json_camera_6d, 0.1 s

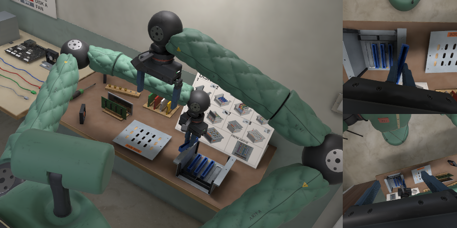R -42 -53 956, -13 78 61, -82 -43 37, 110. L 74 116 1351, -13 78 61, -72 -50 48, 14. Base. Camera 1034, 13 -78 -61
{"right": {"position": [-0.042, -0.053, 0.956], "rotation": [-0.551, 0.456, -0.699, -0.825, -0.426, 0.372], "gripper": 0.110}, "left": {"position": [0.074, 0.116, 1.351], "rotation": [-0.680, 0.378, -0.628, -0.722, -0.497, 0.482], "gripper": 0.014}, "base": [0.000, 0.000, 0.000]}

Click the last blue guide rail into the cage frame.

{"right": {"position": [-0.042, -0.053, 0.956], "rotation": [-0.551, 0.456, -0.699, -0.825, -0.426, 0.372], "gripper": 0.110}, "left": {"position": [0.130, 0.138, 1.335], "rotation": [-0.610, 0.429, -0.666, -0.783, -0.457, 0.422], "gripper": 0.000}, "base": [0.000, 0.000, 0.000]}
